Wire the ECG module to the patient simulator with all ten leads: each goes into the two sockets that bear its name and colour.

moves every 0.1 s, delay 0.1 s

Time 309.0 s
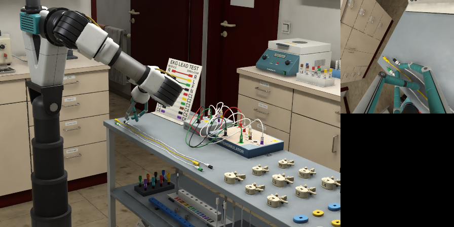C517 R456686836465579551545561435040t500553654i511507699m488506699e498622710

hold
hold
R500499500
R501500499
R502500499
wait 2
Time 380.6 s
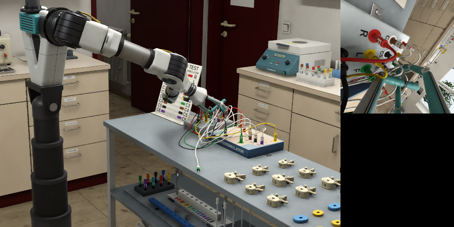C517 R565680831574560529555420525035t500553654i507506698m494505697e504605725

R501494501i492500498m507500498
Ri493503498m506503499
Rm505503499
hold
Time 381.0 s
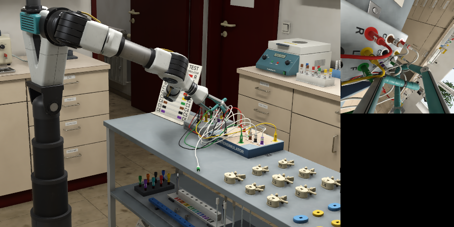C517 R566679831574560529555420526033t500553654i506505698m494504697e504604725

hold
Ri507504500m492504499
Rm494503498
Ri508504500m494503498
Ri503501500m497501501
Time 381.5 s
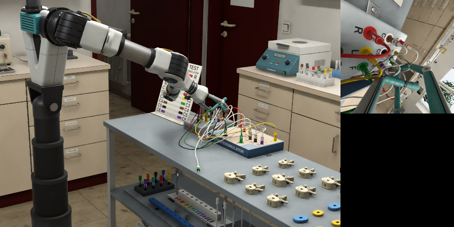C517 R566678831574560529555420525041t500553654i511509698m489507695e504604725

Ri500498501m500500503
Ri499498502m502498502
Rm502499502
Ri499499501
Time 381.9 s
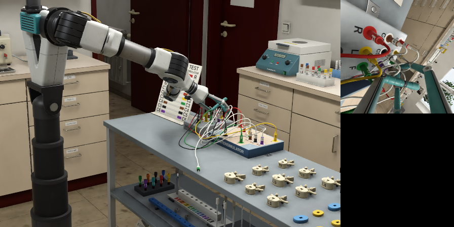C517 R566678831574560529555420525041t500553654i512508699m489507698e504604725

hold
Rm500500501
Ri500499500
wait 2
R491486497499500501500
R482472493499499502500e510484487
R472455489499498503500e515474478
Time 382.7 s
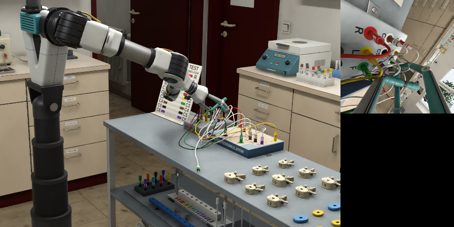C517 R565678831574561529555420526040t500553654i511507699m489507700e504604724

R466448483497496504500e517469472
R467450470493492508500e519463461
R471460456488487513500
R479474444483484517500
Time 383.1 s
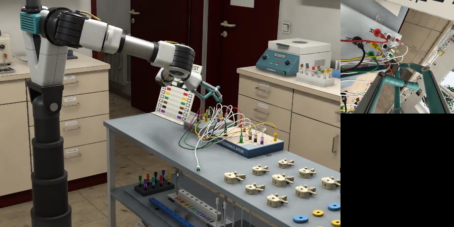C517 R554660823568567530558426534040t500553654i511506699m489507700e512590710

R484486439481481519500
R487493438479480520500
R488496439479480521500e502465457
R488496440479480521500
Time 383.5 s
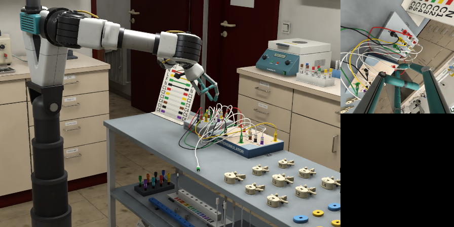C517 R548657804548584527561446558040t500553654i511506699m489507700e514580695

R488496440479480521500
R488497440479480521500
R488498441479480521500
R487502441478480519500
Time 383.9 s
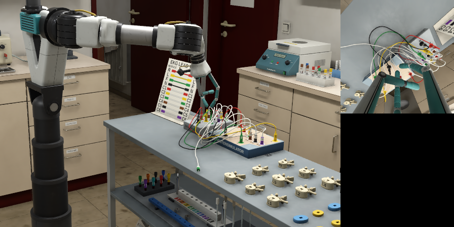C517 R542657779518598510551482584040t500553654i511506699m489507700e514570682

R486506440476480516500
R485513439474479513500e501497504
R485518440473479510500e501500506
R484523441472479507500e502503510
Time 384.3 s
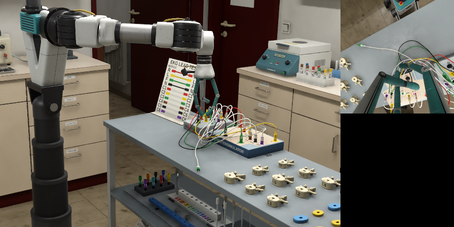C517 R536660756500599484529516595040t500553654i511506699m489507700e514568681

R484526441472480505500
R484529440472480504500
R484530441473480504500
R487534450479484503500
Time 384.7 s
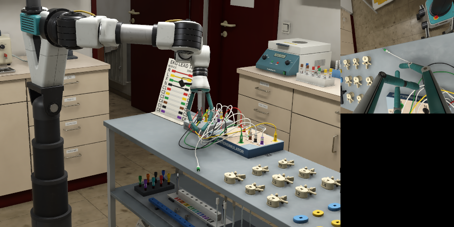C517 R531669732502588452503548588040t500553654i511506699m489507700e514572683

R491537461486489502500
R495535474493495501500
R498529483497498500500e499512502
R499519492e499507501
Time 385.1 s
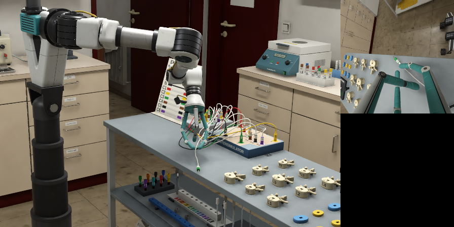C517 R529682718506579439491561578040t500553654i511506699m489507700e514578684

R499509496
hold
hold
R499499500
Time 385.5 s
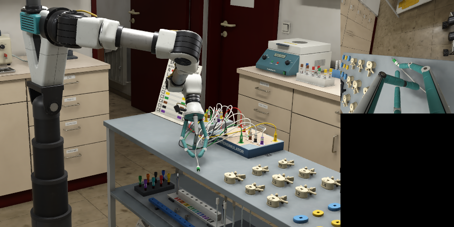C517 R529686716507579439491562578040t500553654i511506699m489507700e514579684

hold
hold
R500502497500503500500
R502507493500506500500
R503512489500509500500
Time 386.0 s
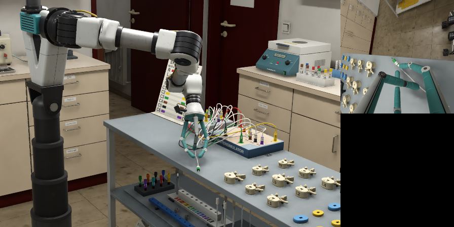C517 R529686716505579439493562578040t500553654i511506699m489507700e513579684

R504514488500509500500
R502514489500507500500
R501511492500505499500
R500509494
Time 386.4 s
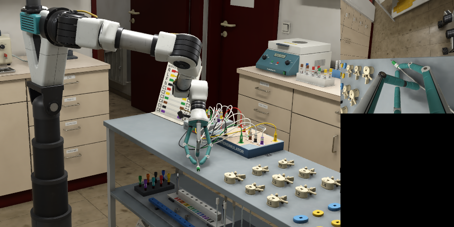C517 R530692712499579438501562579040t500553654i511506699m489507700e513582683

R499508496
R499505497
hold
Ri500502501m499502501
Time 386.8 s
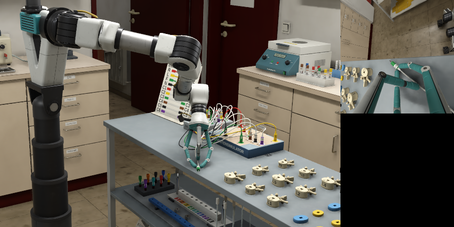C517 R531694711499579438502562579039t500553654i511505699m489505699e513583683

Ri500504501m498503501
Ri500505501m497505502
Ri501507502m497506502
Ri484494494m515493494
hold
Ri488495495m513494495
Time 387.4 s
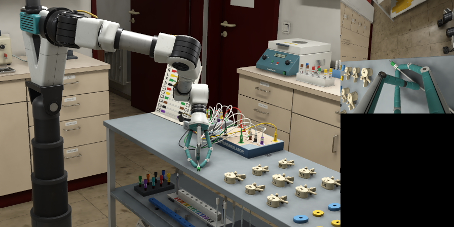C517 R531694710499579438502562579034t500553654i507504698m492504698e513583683

Ri491500497m511500497
Rm510501497
hold
hold
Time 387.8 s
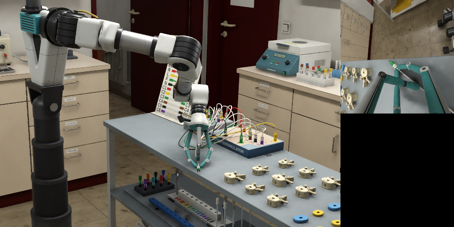C517 R531694710499579438502562579033t500553654i507503698m493503698e513583683

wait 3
R498485508503500500500
R499470515506501500500
R503452525511502499500e500474483
R508444530516503499500
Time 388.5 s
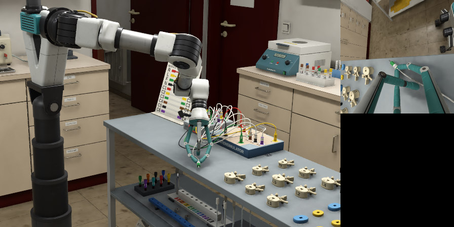C517 R531686715499583444503556583033t500553654i507503698m493503698e513579679

R518441534523504498500
R528444535528504498500
R536447534532505497500
R539451533533505497500
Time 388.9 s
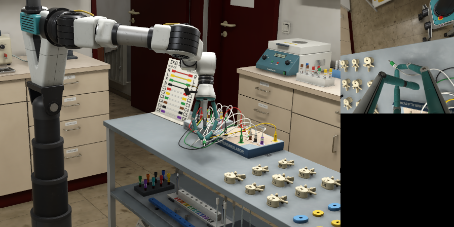C517 R540668729499596472508528596033t500553654i507503698m493503698e510570667

R541454533534505496500e487489464
R541457534534505496500e487492470
R542464535535505495500e489497475
R543472536534506494500
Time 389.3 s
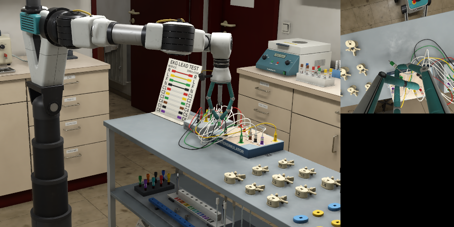C517 R553655742502600508514492599033t500553654i507503698m493503698e507567659

R544483538534506493500
R545491539534505493500
R546498541534505492500
R546503541534505492500
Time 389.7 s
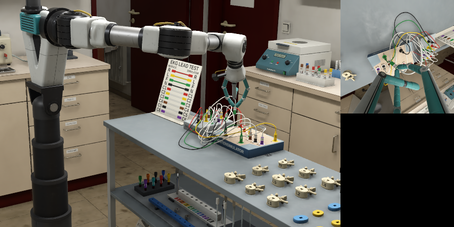C517 R572648761512585551518447583033t500553654i507503698m493503698e504570654

R541511537530505492500e505520513
R533520531525505493500e507523518
R520530519516504495500e505523516
R507537509e504523514
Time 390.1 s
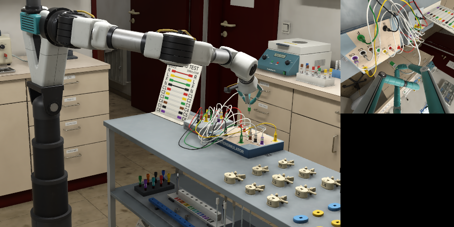C517 R586653773521564574517423562033t500553654i507503698m493503698e507577659

R500540502e502521512
R497540501e502521513
R496537501e501520512
R496531501e501519511
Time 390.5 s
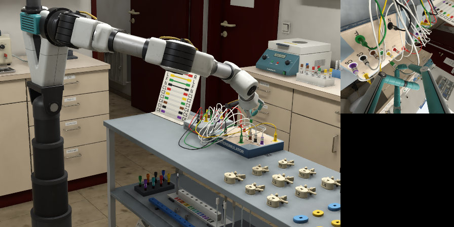C517 R587667774522562575517422560033t500553654i507503698m493503698e507584663

R497519500e500513507
R497509501
R498502501
hold
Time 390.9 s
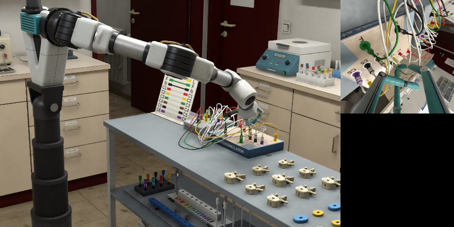C517 R587673774522562575517422560033t500553654i507503698m493503698e507587665

hold
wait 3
R497497501
hold
R497497500
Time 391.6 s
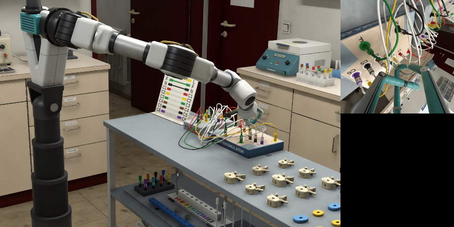C517 R587673774522562575517422560033t500553654i507503698m493503698e507587665

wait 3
R497501500
R497504499
R497505500
R497504503
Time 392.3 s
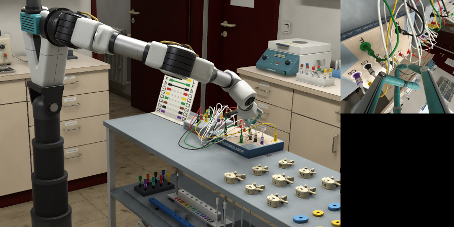C517 R586674774522562575517422560033t500553654i507503698m493503698e507587665

R496501507
R496499509
R496498511
R496498511
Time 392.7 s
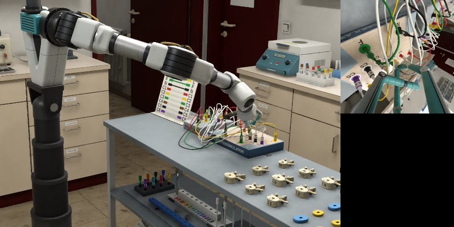C517 R586675776522562575517422560033t500553654i507503698m493503698e508588666

R496496508
R497494504
R498493497
R500493491
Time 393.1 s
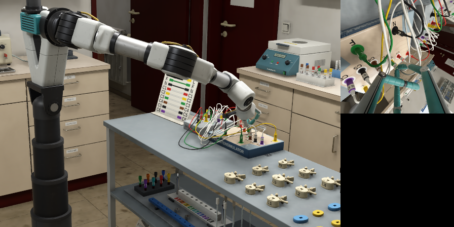C517 R585674778522562575517422560033t500553654i507503698m493503698e508587668

R500494488
R500495489
hold
hold
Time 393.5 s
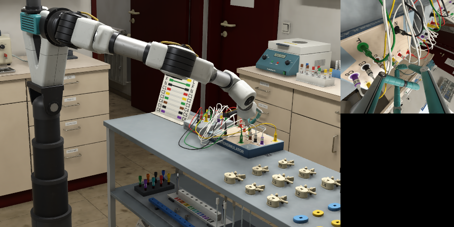C517 R586673775522562575517422560033t500553654i507503698m493503698e507587665

hold
R498498500
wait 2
R498500500500500501500
R499502499
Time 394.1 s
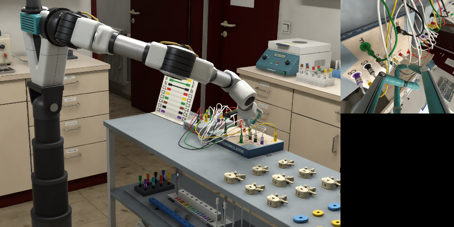C517 R586673774522562575517422560033t500553654i507503698m493503698e507587665

R499503500501500501500
R498504500
R498503500
R498504500
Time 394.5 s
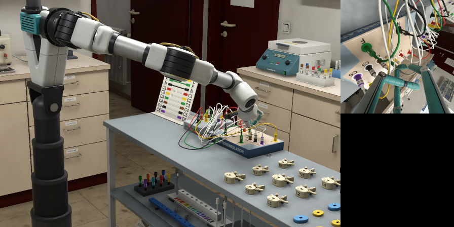C517 R587674774521562576518421559033t500553654i507503698m493503698e507589665

R498503501
R498503501
hold
hold
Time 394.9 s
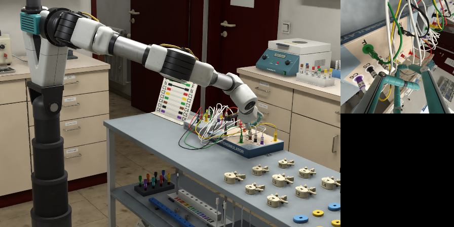C517 R587676774521562576518421559033t500553654i507504698m493504698e507590666

hold
R497503500
R497506499
R497509498
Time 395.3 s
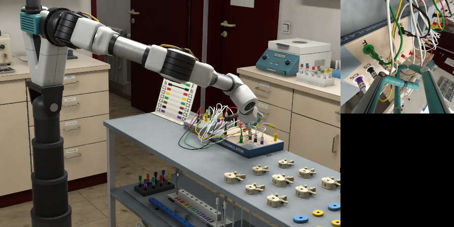C517 R587677774521561576518421559034t500553654i507505698m493505698e507590666

R497511497e501506506
R497513498e500507506
R497514498
R497515498
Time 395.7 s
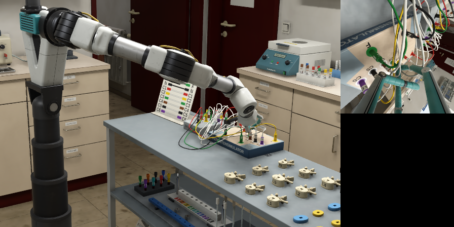C517 R587679773522561576518421558039t500553654i507510698m493510698e507592667

R496515497i491491496m509491496
R496514497i491489496m509489496
R497511498
R496510497
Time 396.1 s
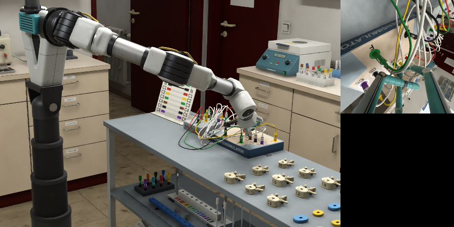C517 R586681772522560577517420558041t500553654i507512698m494511698e506593667

R496509498i490491496m509491496
R497504500
R498498502
R499493505
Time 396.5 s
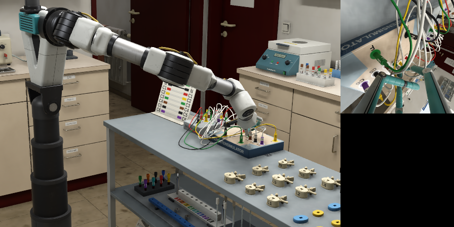C517 R586681772522561576518421558040t500553654i507511698m493511698e506593667

R499489506
Ri490495497m509495497
R498493502i491500497m508500497
Ri493503498m507502498
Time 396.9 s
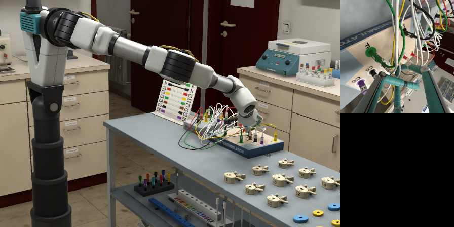C517 R587679774521562576518421559032t500553654i506504697m494504697e507591667

hold
Ri494503499
Ri507504500m493504500
Ri507504499m493504499
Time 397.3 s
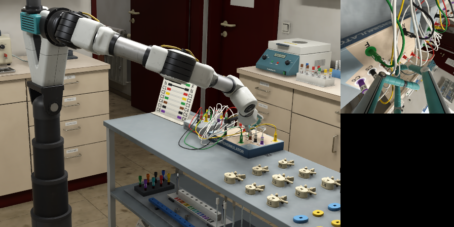C517 R587678774521562576518421559033t500553654i506505697m494505696e507591667

Ri506503498m493503498
Ri504501500m496501500
Ri501499503m500499503
Ri498498502m503498502
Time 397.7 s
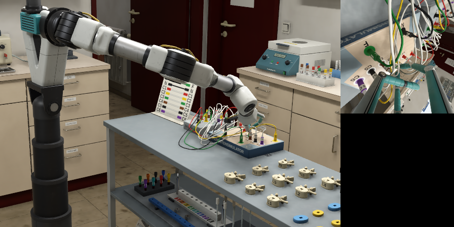C517 R587678774521562576518421559044t500553654i514508697m487508697e507591667

Ri498499502m502498502
Ri499499501
Rm499500502
Rm500500501
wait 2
R497485497
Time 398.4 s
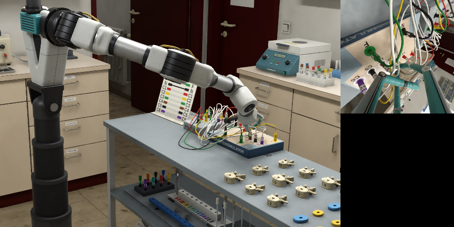C517 R587678774521562576518421559041t500553654i512507699m488506699e507591667

R495470493499500500500
R493452489499501500500e497472477
R488444488499502500500e494466472
R478447492498505501500e490466468
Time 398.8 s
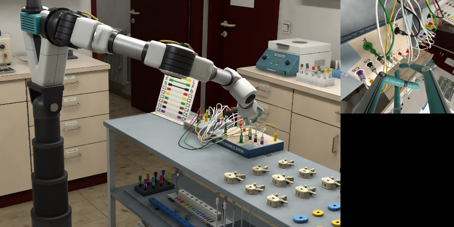C517 R585665770522562575519422559041t500553654i512506699m488506699e506582659

R467455498497508502500
R457463505496510502500
R453469510497511502500
R451474512497511502500
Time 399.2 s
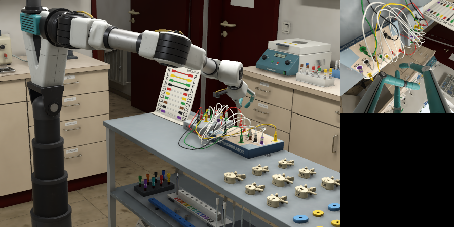C517 R573651770528567569527425561041t500553654i512506699m488506699e501574649

R448476513497512502500
R443473515496514502500
R437470517496515503500
R434468517495516503500
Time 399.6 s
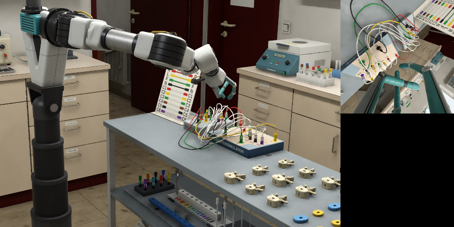C517 R557644774536570562537429560041t500553654i512506699m488506699e499575645

R436469516495515503500
R440471515495514502500e513495521
R450476512496512502500
R462481510496510502500
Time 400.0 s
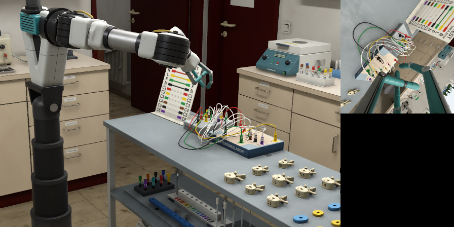C517 R534633779545575549551434555040t500553654i512506699m488506699e504574653

R474488506497507502500
R485493504
R492496501
hold
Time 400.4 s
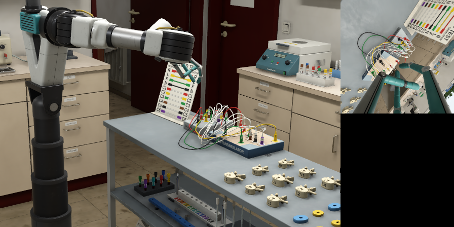C517 R527631780546577544555436553040t500553654i512506699m488506699e506573658

R498498500
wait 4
R499500500
hold
hold
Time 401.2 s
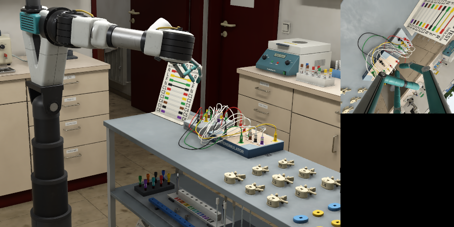C517 R527630780546577544555436553040t500553654i512506699m488506699e506573658

hold
Rt500471528i498499500m502499500
Rt500437544i503502500m497502500
Rt500435536i508505500m492505500
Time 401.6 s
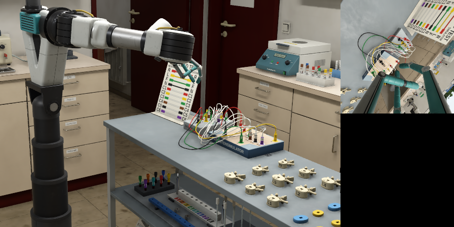C517 R527631780546577544555436553027t500535674i511506699m489506699e506573658

Rt500454515i513508500m487508500
Rt500475503i514508500m485508500
Rt500479501i515509500m485509500
Rt500480500i515509500m485509500
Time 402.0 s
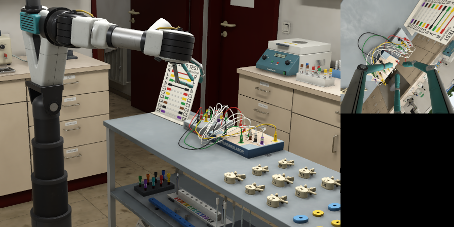C517 R527631780546577544555436553046t500472699i526515699m474515700e506573658

Rt500481500i515509500m485509500
Rt500483500i515508500m485509500
Rt500483500i515508500m485508500
Rt500483500i515509500m485508500
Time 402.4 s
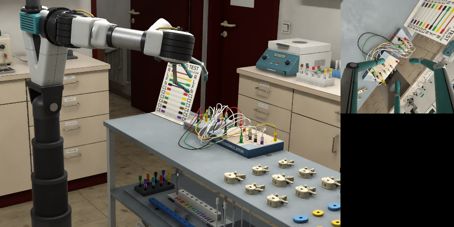C517 R527631780546577544555436553093t500447699i545526699m454527700e506573658

Rt500483500i515509500m485508500
Rt500484500i515509500m485509500
Rt500484500i515508500m485509500
Rt500484500i515508500m486509500
